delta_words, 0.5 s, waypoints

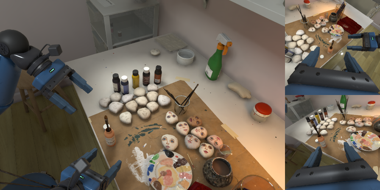R -102 534 245, 40 47 79, 89 0 -45, 72. L -185 435 391, 70 66 -27, -36 0 -93, 80. Camera 1397, 1 73 68, 100 -1 0

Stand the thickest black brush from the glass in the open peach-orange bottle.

done
